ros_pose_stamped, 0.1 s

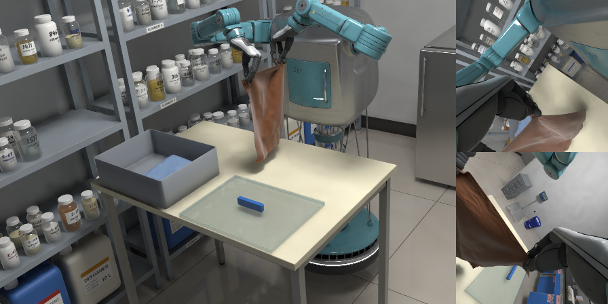R 512 3 366, 33 0 -94, 1 100 1, 0, tips 16 42 125, 23 51 126, 4 44 124. L 314 5 368, 26 -1 -97, 2 100 0, 0, tips 8 -53 121, 20 -38 121, 6 -58 131. Base. Camera 1858 1116 953, -66 -61 -44, -63 76 -12
right_pose: {position: {x: 0.5121, y: 0.0028, z: 0.3662}, orientation: {x: 0.003, y: 0.986, z: 0.003, w: 0.168}}
right_gripper: {position: 0.0000}
right_thumb: {thumb_x: 0.0161, thumb_y: 0.0424, thumb_z: 0.1254}
right_index: {index_x: 0.0228, index_y: 0.0514, index_z: 0.1261}
right_middle: {middle_x: 0.0036, middle_y: 0.0443, middle_z: 0.1243}
left_pose: {position: {x: 0.3144, y: 0.0047, z: 0.3680}, orientation: {x: 0.010, y: 0.991, z: -0.002, w: 0.131}}
left_gripper: {position: 0.0000}
left_thumb: {thumb_x: 0.0078, thumb_y: -0.0534, thumb_z: 0.1206}
left_index: {index_x: 0.0197, index_y: -0.0381, index_z: 0.1206}
left_middle: {middle_x: 0.0058, middle_y: -0.0581, middle_z: 0.1305}
base: {forward: 0.0000, left: 0.0000, turn_left: 0.000}

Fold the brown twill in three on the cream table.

right_pose: {position: {x: 0.5122, y: 0.0038, z: 0.3668}, orientation: {x: 0.005, y: 0.985, z: 0.001, w: 0.172}}
right_gripper: {position: 0.0003}
right_thumb: {thumb_x: 0.0190, thumb_y: 0.0758, thumb_z: 0.1095}
right_index: {index_x: 0.0182, index_y: 0.0282, index_z: 0.1145}
right_middle: {middle_x: 0.0051, middle_y: 0.0367, middle_z: 0.1199}
left_pose: {position: {x: 0.3138, y: 0.0055, z: 0.3670}, orientation: {x: 0.008, y: 0.991, z: -0.002, w: 0.131}}
left_thumb: {thumb_x: 0.0178, thumb_y: -0.0729, thumb_z: 0.1108}
left_index: {index_x: 0.0188, index_y: -0.0293, index_z: 0.1153}
left_middle: {middle_x: 0.0048, middle_y: -0.0370, middle_z: 0.1194}
base: {forward: 0.0002, left: 0.0000, turn_left: 0.000}
